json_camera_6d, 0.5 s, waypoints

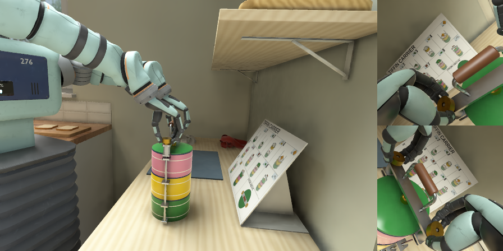R -60 36 562, -5 98 18, 98 1 21, 19, tips 12 25 104, 20 56 105, 5 56 105. L -38 10 704, -4 98 19, -100 -3 -8, 18, tips 13 -23 104, 20 -55 105, 5 -54 105. Base. Camera 1259, 4 -98 -19
{"right": {"position": [-0.060, 0.036, 0.562], "rotation": [-0.208, -0.190, 0.960, 0.977, 0.006, 0.213], "gripper": 0.019, "thumb": [0.012, 0.025, 0.104], "index": [0.020, 0.056, 0.105], "middle": [0.005, 0.056, 0.105]}, "left": {"position": [-0.038, 0.010, 0.704], "rotation": [0.073, 0.188, -0.979, -0.996, -0.030, -0.080], "gripper": 0.018, "thumb": [0.013, -0.023, 0.104], "index": [0.020, -0.055, 0.105], "middle": [0.005, -0.054, 0.105]}, "base": [0.000, 0.000, 0.000]}

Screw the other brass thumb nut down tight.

{"right": {"position": [-0.060, 0.036, 0.562], "rotation": [0.048, -0.184, 0.982, 0.998, 0.051, -0.039], "gripper": 0.004, "thumb": [0.015, 0.044, 0.097], "index": [0.018, 0.044, 0.102], "middle": [0.005, 0.045, 0.101]}, "left": {"position": [-0.038, 0.010, 0.704], "rotation": [-0.189, 0.179, -0.966, -0.981, -0.079, 0.177], "gripper": 0.004, "thumb": [0.014, -0.047, 0.096], "index": [0.018, -0.041, 0.101], "middle": [0.005, -0.044, 0.101]}, "base": [0.000, 0.001, -0.001]}
